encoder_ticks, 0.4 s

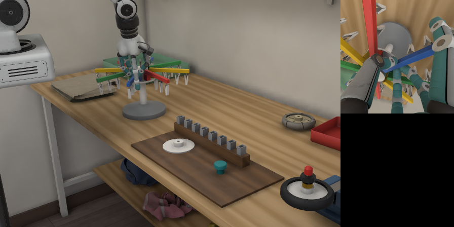R joints -19 24 129 31 18 -158, 466 185 956, 12 21 -97, -85 52 1, 8, tips 0 -12 146, 89 -29 145, 7 9 146, -7 9 145, -89 -29 145. Torso joints 770. Base. Camera 73 -1281 1387, 31 88 -36, 94 -35 -5
1829,2319,3520,2396,2256,255,8,0,-12,146,89,-29,145,7,9,146,-7,9,145,-89,-29,145,770,0,0,2048

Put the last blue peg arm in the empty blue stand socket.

1828,2320,3519,2395,2256,256,10,0,-13,146,89,-29,145,8,9,146,-8,11,146,-89,-29,145,770,0,0,2048
